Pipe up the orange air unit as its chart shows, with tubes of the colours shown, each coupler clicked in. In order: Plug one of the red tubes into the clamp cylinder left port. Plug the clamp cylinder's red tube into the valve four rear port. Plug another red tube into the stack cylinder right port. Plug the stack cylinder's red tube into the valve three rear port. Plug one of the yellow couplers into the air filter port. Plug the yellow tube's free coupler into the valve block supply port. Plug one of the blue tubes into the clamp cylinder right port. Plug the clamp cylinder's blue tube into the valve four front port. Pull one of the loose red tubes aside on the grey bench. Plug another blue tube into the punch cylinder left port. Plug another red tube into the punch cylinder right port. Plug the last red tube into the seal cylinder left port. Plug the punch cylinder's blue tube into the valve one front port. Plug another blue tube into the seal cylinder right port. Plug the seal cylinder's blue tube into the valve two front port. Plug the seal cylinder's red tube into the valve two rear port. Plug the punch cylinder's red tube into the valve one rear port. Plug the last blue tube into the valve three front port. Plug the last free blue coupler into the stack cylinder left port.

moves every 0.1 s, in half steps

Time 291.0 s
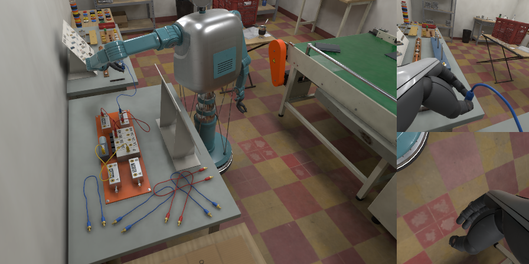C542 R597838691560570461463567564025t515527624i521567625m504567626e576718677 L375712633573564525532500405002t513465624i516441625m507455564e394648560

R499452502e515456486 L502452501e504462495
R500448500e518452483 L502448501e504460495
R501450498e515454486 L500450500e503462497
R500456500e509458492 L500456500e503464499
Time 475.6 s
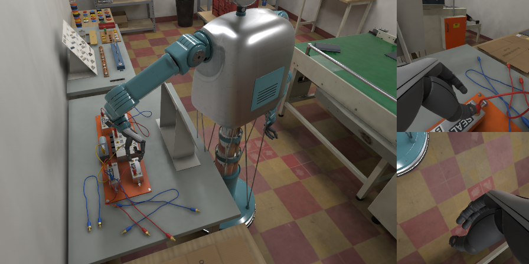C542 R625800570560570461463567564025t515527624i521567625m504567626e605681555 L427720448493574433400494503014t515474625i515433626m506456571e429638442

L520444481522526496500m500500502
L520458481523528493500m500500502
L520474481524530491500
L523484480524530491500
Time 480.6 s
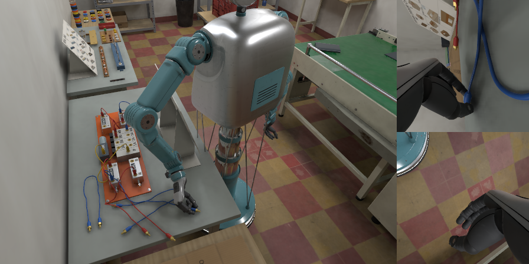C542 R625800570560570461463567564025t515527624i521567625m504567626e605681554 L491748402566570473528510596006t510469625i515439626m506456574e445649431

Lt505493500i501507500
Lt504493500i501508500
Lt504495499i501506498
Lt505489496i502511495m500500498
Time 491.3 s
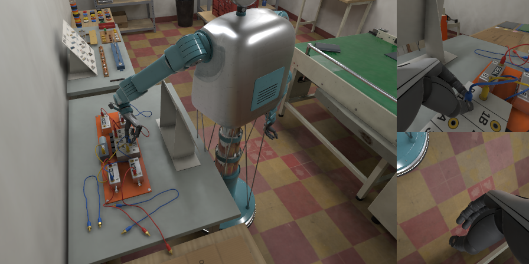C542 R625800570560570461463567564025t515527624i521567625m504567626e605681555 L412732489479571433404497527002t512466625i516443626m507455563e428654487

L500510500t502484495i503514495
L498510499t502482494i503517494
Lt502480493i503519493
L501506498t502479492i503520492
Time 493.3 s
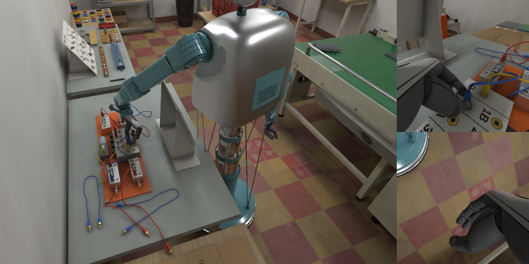C542 R625800570559570461463567564025t515527624i521567625m504567626e605681555 L412735489479571433404497527000t511464623i517443626m507455563e430656490

hold
L500508500
L501504498
L501502498
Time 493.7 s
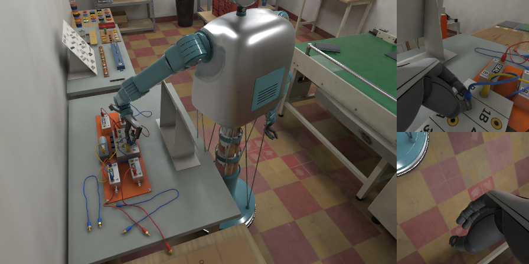C542 R625800570559570461463567564025t515527624i521567625m504567626e605681555 L412735489478571433404497527000t510464623i517443626m507455563e430655489

L501500498t507472488i505529485
Lt502490497i501510496
L500502500t501500500i500499500
Lt501501500
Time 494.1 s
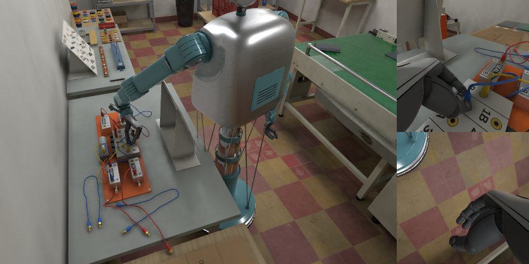C542 R625800570560570461463567564025t515527624i521567625m504567626e605681555 L412735489479571433404497527002t510466624i516441626m507455563e429655488

Lt501501500i501499500
Lt500502500i500498500
Lt501505500i499495500m500500502
L502492507t503509500i498491499m500499504
L505478516t504506500i499494499m500501505
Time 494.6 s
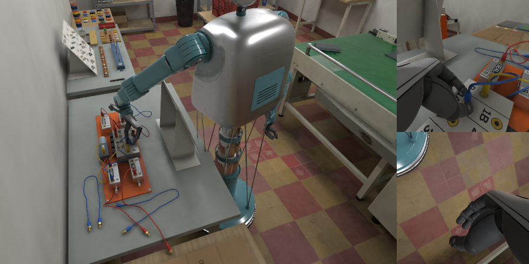C542 R625800570560570461463567564025t515527624i521567625m504567626e605681555 L412734489479572433404497527010t512471624i516436626m507455565e429655488

L509460530m500502507
L510450535500502500500t502500500
L505450518505508497500m499501504
L497452495508516496500e471464458
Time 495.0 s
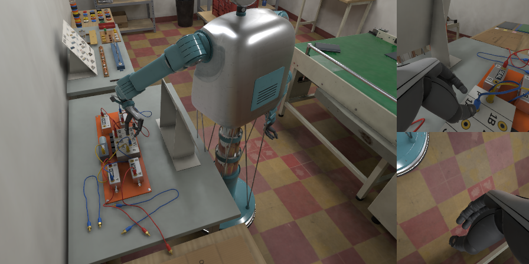C542 R625800570560570461463567564025t515527624i521567625m504567626e605681555 L414725495477573435405497530014t515474624i516433625m507457572e425651485

L491446474513524493500m500500502
L487438462516530490500
L485440460516534488500
L485448460516534488500
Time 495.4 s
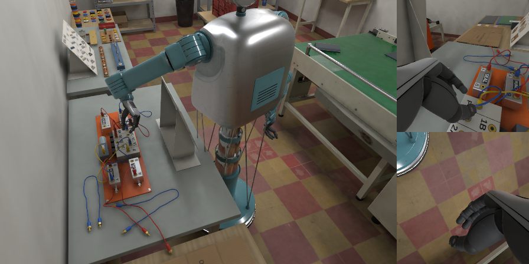C542 R625800570560570461463567564025t515527624i521567625m504567626e605681555 L411713489469580449413497549014t515474624i516433625m507457574e420640470

L485450460514534488500
L483450459512534487500
L482450457513534485500
L481450452513534485500
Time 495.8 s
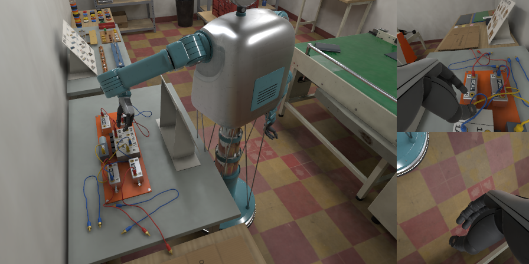C542 R625800570560570461463567564025t515527624i521567625m504567626e605681555 L408703481466588467428499569014t515474624i516433625m507457574e419629456

L480450450511534485500
L480450450510534482500
L479452447510534482500
L479456445510534482500
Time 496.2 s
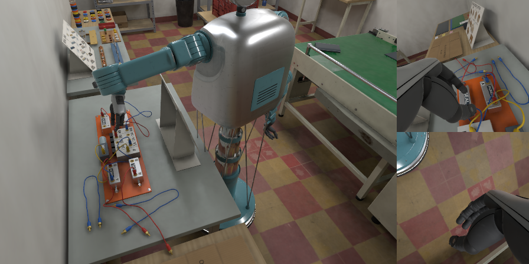C542 R625800570560570461463567564025t515527624i521567625m504567626e605681555 L404693471471594482447500585014t515474624i516433625m507457574e422617442

L480458442508534481500
L480462442506534481500
L479466439503534482500
L481472440503534482500
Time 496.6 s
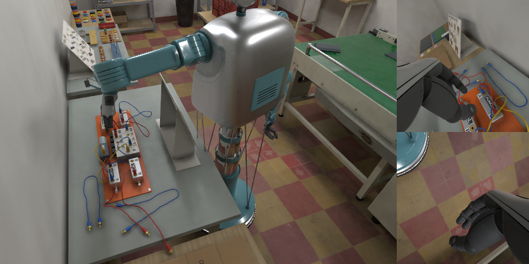C542 R625800570560570461463567564025t515527624i521567625m504567626e605681555 L400685459481598493470501595014t515474624i516433625m507457574e429606431

L482476438502534480500
L484482438502536480500
L484488438500536479500
L485492439500534481500e530474478
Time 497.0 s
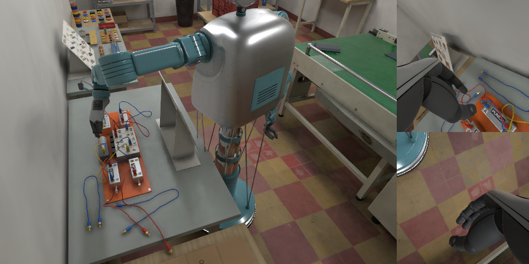C542 R625800570560570461463567564025t515527624i521567625m504567626e605681555 L397681446494600498495502600014t515474624i516433625m507457574e437598424

L488500438498534480500e527478481
L488506438496534480500e524482482
L492512439496536480500e518482491
L491516441495536482500
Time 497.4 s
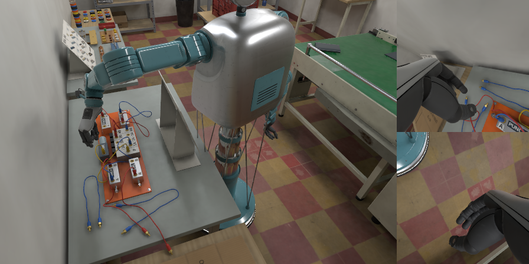C542 R625800570560570461463567564025t515527624i521567625m504567626e605681555 L395682433508600495520503598014t515474624i516433625m507457574e441594421

L493524441493534483500
L495528442491534482500
L497534442491534482500
L498538445490534484500
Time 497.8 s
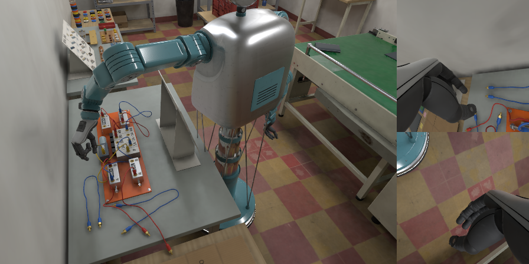C542 R625800570560570461463567564025t515527624i521567625m504567626e605681554 L394688420519597486544504590014t515474624i516433625m507457574e442592421

L500544448488534484500
L501548450488536486500
L502552453485536487500
L503554455485534487500
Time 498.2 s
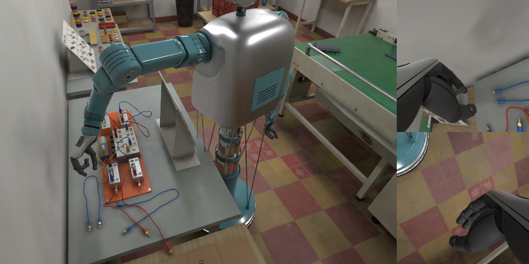C542 R625800570560570461463567564025t515527624i521567625m504567626e605681554 L394697409524593472566505575014t515474624i516433625m507457574e438594423

L503556457485534487500
L502558459485534489500
L506562462484534491500
L506562466482534490500
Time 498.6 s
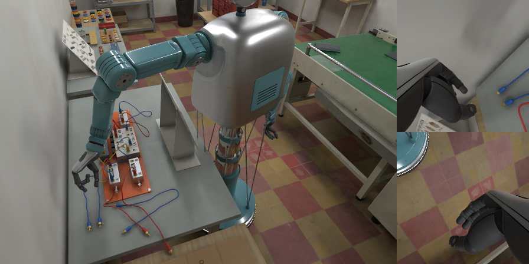C542 R625800570560570461463567564025t515527624i521567625m504567626e605681554 L395710399524587456583506556014t515474624i516433625m507457574e433602427

L506566468481534492500
L505572470483532495500
L506586473489524496500
L506596475492514498500
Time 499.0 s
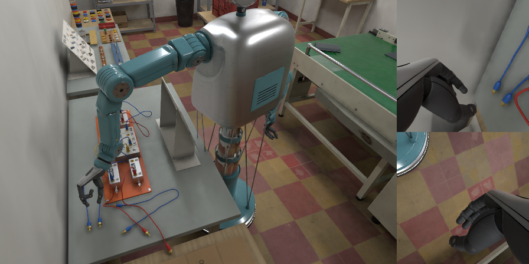C542 R625800570560570461463567564025t515527624i521567625m504567626e605681554 L396725392517580442593507536014t515474624i516433625m507457574e428617432

L505584483496508499500
L504562495497506501500e501568532
L502532501e500538521
L499510502
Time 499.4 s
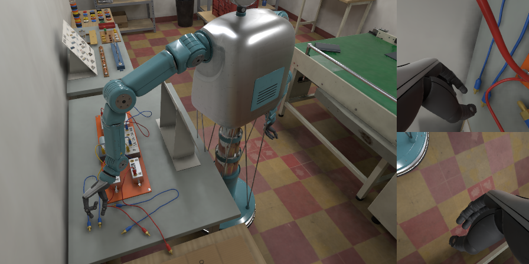C542 R625800570560570461463567564025t515527624i521567625m504567626e605681555 L397738390514578439595507531014t515474624i516433625m507457574e428632439

hold
hold
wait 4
L501500498
hold
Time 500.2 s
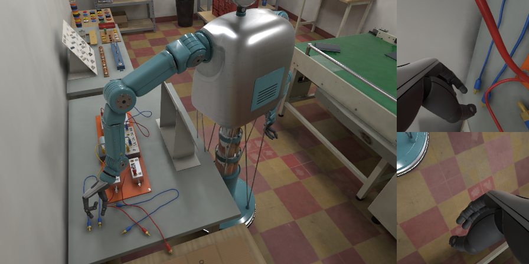C542 R625800570560570461463567564025t515527624i521567625m504567626e605681555 L397738390514578439595507531014t515474624i516433625m507457574e428632439

hold
hold
L501514498500498500500
L501530496
L501538496500498500500
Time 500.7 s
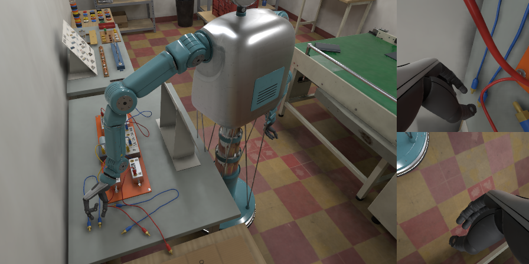C542 R625800570560570461463567564025t515527624i521567625m504567626e605681555 L397741390514578439594507532014t515474624i516433625m507457574e428636440

L502534494
L501526496
L501518498t500499500i499501500
L499514502t500497500i499504500
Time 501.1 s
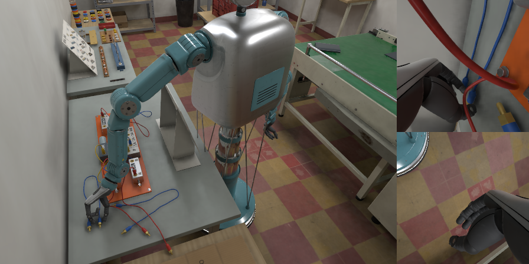C542 R625800570560570461463567564025t515527624i521567625m504567626e605681555 L397747389515578440594507533013t515473624i515433625m507457574e431643443

L500512500i500504500
L500508500t501497500i501504500
Lt502497501i500504500
Lt503497501i500504500
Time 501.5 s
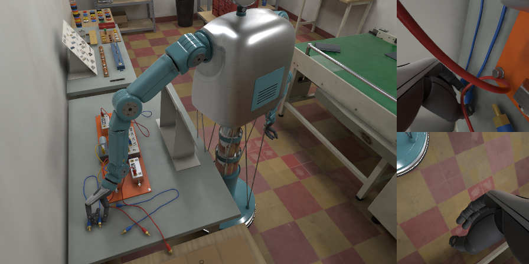C542 R625800570559570461463567564025t515527624i521567625m504567626e605681555 L397748389515578439594507533009t512471624i516437625m507457574e431644443

Lt503496500i500504500
L501506498500500500500t503494500i500505500
Lt503494500i500505500
L500498500t503494500i500505500
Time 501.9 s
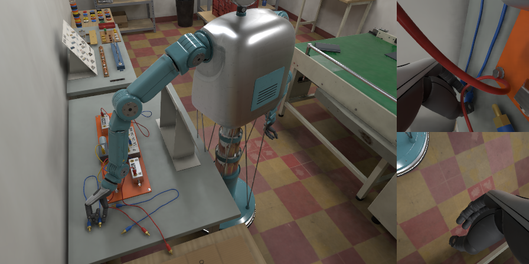C542 R625800570559570461463567564025t515527624i521567625m504567626e605681555 L397748389515578439594507533004t512468625i516442626m507457574e431644443

L500490500t504495499i501505499
L500474500t503488497i502512496m500500498
L500458500t502486496i502514495m500500497
L500446500t501490497i501509497m500500497
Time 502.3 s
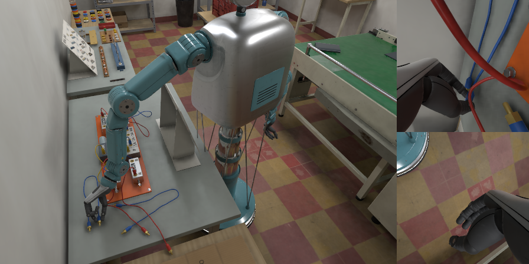C542 R625800570560570461463567564025t515527624i521567625m504567626e605681555 L397743389515578439594507533002t514467625i516443626m507457572e429638441

L500444500m500500497
L500454500t502489497i502510497m500500497
L500468500t502488496i502512496m500500497
L500482500t502489497i502510497m500500497
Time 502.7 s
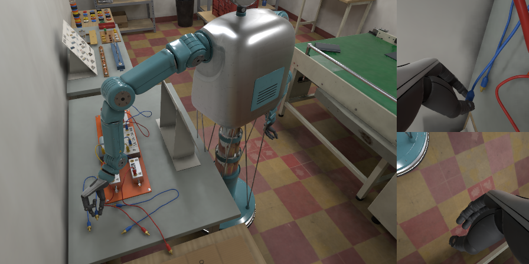C542 R625800570560570461463567564025t515527624i521567625m504567626e605681555 L397734389515578439594507533002t514467625i516443626m507457568e428627436

L500494500t502490498m500500497
Lm500500497
hold
Lm500499498
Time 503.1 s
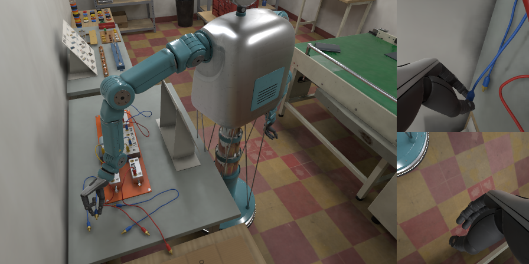C542 R625800570560570461463567564025t515527624i521567625m504567626e605681555 L397733389515578439594507533002t514467625i517443626m507456565e428626436

hold
hold
hold
hold
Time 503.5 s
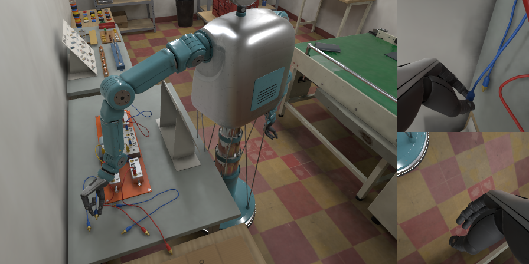C542 R625800570560570461463567564025t515527624i521567625m504567626e605681555 L397733389515578439594507533002t514467625i517443626m507455564e428626436

hold
hold
hold
hold
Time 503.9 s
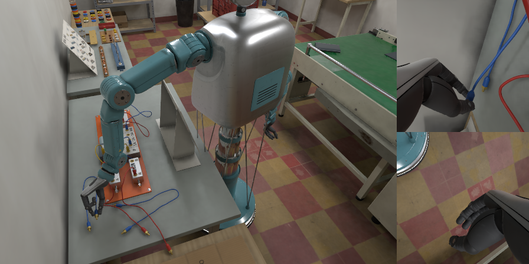C542 R625800570560570461463567564025t515527624i521567625m504567626e605681555 L397733389515578439594507533002t514467625i517443626m507455564e428626436

hold
hold
L506512494
L512526487
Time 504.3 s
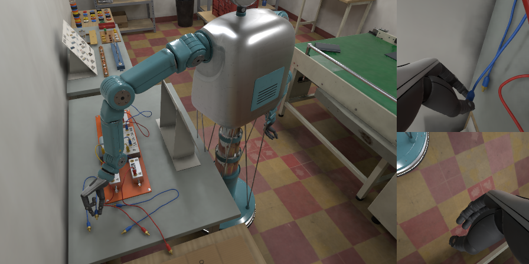C542 R625800570560570461463567564025t515527624i521567625m504567626e605681555 L398734388515578439594507533002t514467625i517443626m507455564e428627436

L520536477
L522538471
L521532473
L516524482i501509497
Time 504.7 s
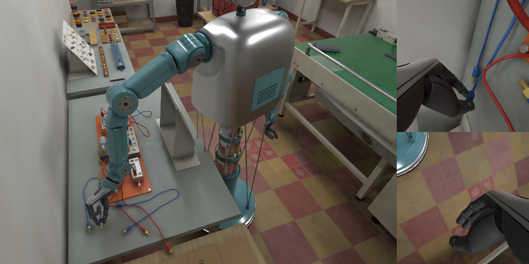C542 R625800570560570461463567564025t515527624i521567625m504567626e605681555 L402741383515578439594507533002t514467625i517443626m507455564e430636438

L509512492
hold
hold
hold
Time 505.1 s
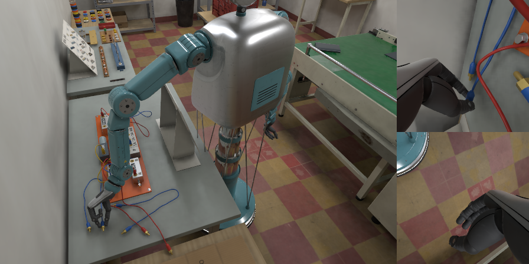C542 R625800570560570461463567564025t515527624i521567625m504567626e605681555 L403743382515578439594507533002t514467625i516443626m507455564e431638439

hold
hold
L500510500
L500520500
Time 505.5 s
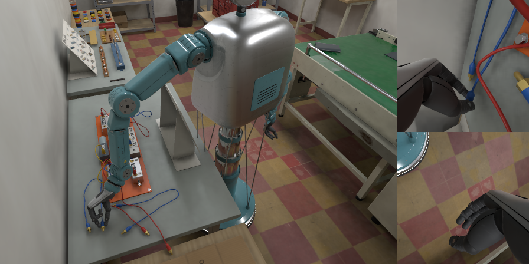C542 R625800570560570461463567564025t515527624i521567625m504567626e605681555 L403743382515578439594507533002t514467625i516443626m507455564e431639439

L500522500
L500518500
L500514500
L500514500
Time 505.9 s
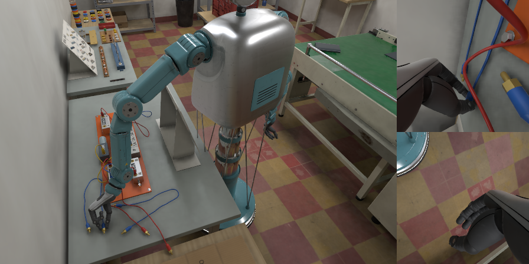C542 R625800570560570461463567564025t515527624i521567625m504567626e605681555 L403747382515578439594507533002t514467625i516443626m507455564e432644440

L500512500
L500510500t503489497i501510497
L500510500t505488496i502512496m500500499
L500508500t505486496i502513495
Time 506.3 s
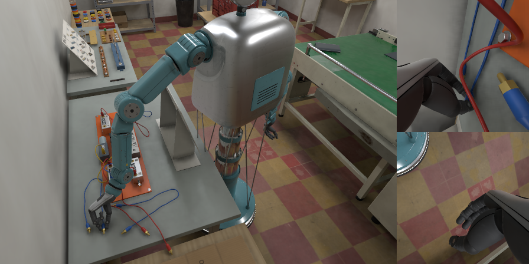C542 R625800570559570461463567564025t515527624i521567625m504567626e605681555 L403748382515578439594508533002t512466625i516443626m507455564e433645441

L502502501t506485495i503515494
L502492501t506483495i503516494
L502476501t506482494i503518493
L500458500t504484495i502515494
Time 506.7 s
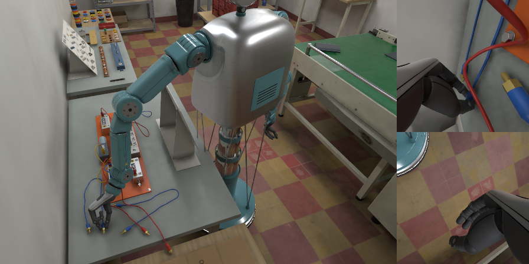C542 R625800570560570461463567564025t515527624i521567625m504567626e605681555 L403746382515578439594507533001t515466625i517443626m507455563e432642440

L498446499t503489497i501511496
L501444498t502491498i500509497
L501454498t503490497i500510496
L500466500t503488496i501512496
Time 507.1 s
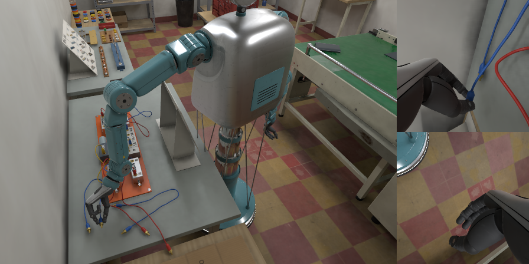C542 R625800570560570461463567564025t515527624i521567625m504567626e605681555 L403735382515578439594507532002t515467625i516443626m507455563e429630436

L499482502t503489497i502510497
Lt501490497i501509497
hold
hold
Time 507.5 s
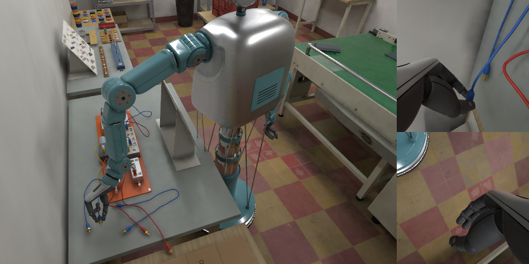C542 R625800570560570461463567564025t515527624i521567625m504567626e605681555 L403733382515578439594507533002t515467625i516443626m507455563e429627435

L512502483496500499500
L525506466490498499500
L536518452486498498500
L539530447484496499500
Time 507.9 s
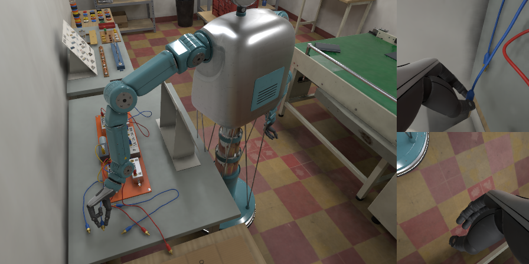C542 R625800570560570461463567564025t515527624i521567625m504567626e605681555 L407734376516574435594508533002t515467625i516443626m507455563e430632435

L540542445482496498500e526584523
L535550454484498499500t501489497i502511497
L520546475490500499500t501487497i502513496
L509534490t501486496i502514495
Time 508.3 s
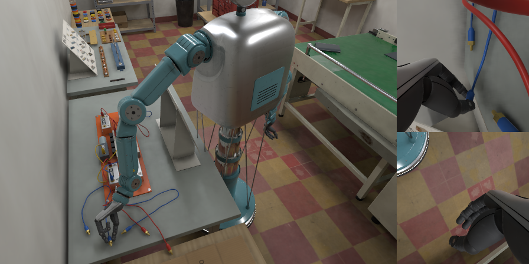C542 R625800570560570461463567564025t515527624i521567625m504567626e605681555 L414743367518567428594511534002t515467625i516443626m507455563e437648439

L502524501t502484495i503516494
L499520502t501489496i502511496
L500516500t501490497i502509497
L500512500i501509497
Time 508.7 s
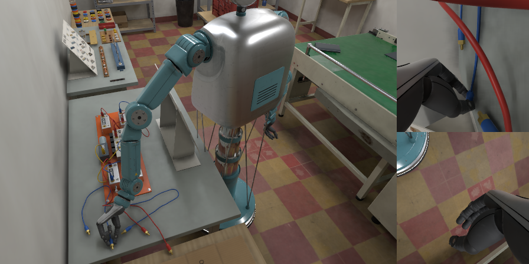C542 R625800570560570461463567564025t515527624i521567625m504567626e605681555 L414748366518567428594511534002t515467625i516443626m507455563e441654440

L499510502
L501512503500500500500i501510496
Lt504488497i502512496
L502508501t505487496i502514495
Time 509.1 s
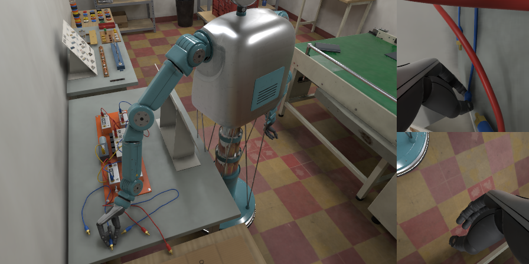C542 R625800570559570461463567564025t515527624i521567625m504567626e605681555 L414748366518566427593512534002t512466624i516443626m507455563e442656441

L502502501t506486496i503516494
L502492501t506484495i503517493
L502476501t505483495i503519493
L500458500t504485495i503516494
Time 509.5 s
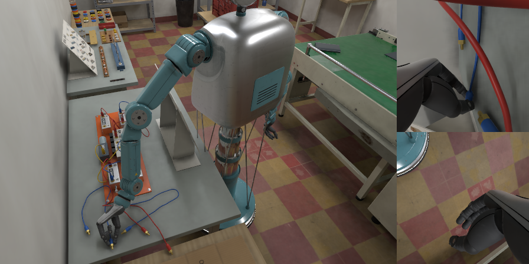C542 R625800570560570461463567564025t515527624i521567625m504567626e605681555 L414746366518567428594511534001t514466625i516443626m507455563e439652440

L500446500t503489497i502511496
L500444500t502488497i502512496
L500452500t502486496i502514495
L500464500t502484495i502515494
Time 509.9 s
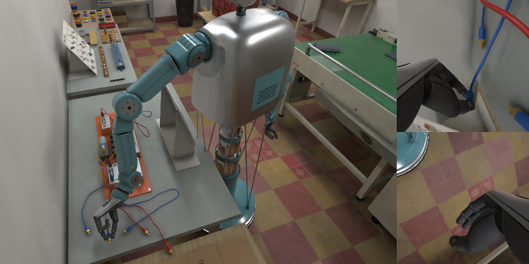C542 R625800570560570461463567564025t515527624i521567625m504567626e605681555 L414735367518567428594511533002t514467625i516443626m507455563e433639437

L500482500t502486496i502514495
L500494500t502491497i501509497
hold
hold
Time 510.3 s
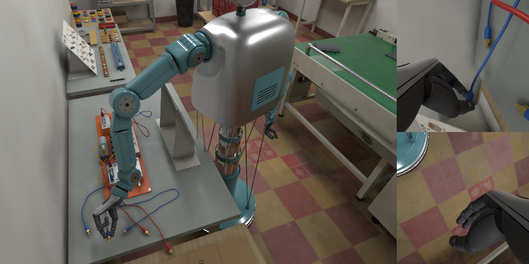C542 R625800570560570461463567564025t515527624i521567625m504567626e605681555 L414733367518567428594511534002t514467625i516443626m507455563e432637436

hold
hold
L485478500504494501500
L470452501508486502500
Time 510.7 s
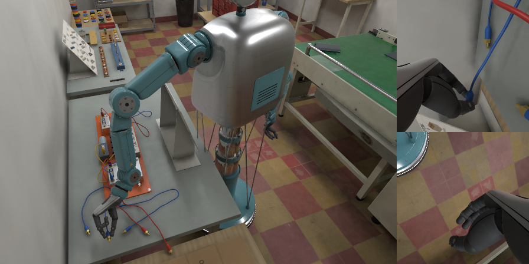C542 R625800570560570461463567564025t515527624i521567625m504567626e605681555 L413732367519567428593511535002t514467625i516443626m507455563e431635436

L457428503511480505500t502489498i502510497
L452416506515478507500t502490498i502509497
L452406506519478508500m500500501
L455402509520478510500t502489497i501511496
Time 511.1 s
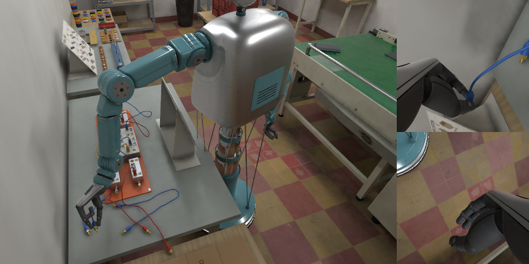C542 R625800570560570461463567564025t515527624i521567625m504567626e605681555 L404715368526575439586511550002t514467625i517443626m507455563e430614430

L459400512519478512500t502487496i501512496m500499500
L462400513519478512500t502485495i502514495e538406472
L467402517522480515500t503484495i503515494m500500499
L472404523524480518500t503483494i503517493
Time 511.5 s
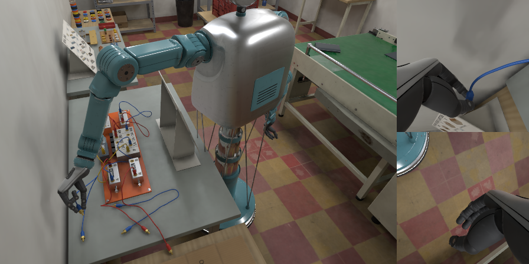C542 R625800570560570461463567564025t515527624i521567625m504567626e605681554 L396695372526585455576511564002t514466625i516443626m507455563e437594424

L475404532523480520500t503482494i503518493
L479410542523482522500
L483422553522482524500e549438492
L489436562520480523500
